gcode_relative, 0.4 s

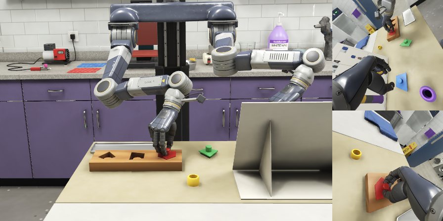R 544 -54 852, 2 0 -100, 78 -63 1, 12, tips 13 33 124, 24 63 126, 6 57 124, -10 43 57, -22 41 52. L 533 325 928, 0 0 -100, -35 94 0, 33, tips 15 -23 124, 24 -71 125, 6 -71 125, -10 -40 66, -21 -39 60. Base. Camera 1757 -85 1324, -96 3 -27, 3 100 -2

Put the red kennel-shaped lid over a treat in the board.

T1 G91 G1 X0.8 Y0.5 Z18.2 A0.0 B0.0 C0.0 S13.9
T1 M100 (thumb) -2.9 -13.7 3.1
T1 M100 (index) 1.2 10.2 1.8
T1 M100 (middle) 0.1 4.7 1.5
T1 M100 (ring) 0.1 -0.1 1.1
T2 G91 G1 X1.5 Y0.0 Z-0.9 A0.0 B0.0 C0.0 S33.7
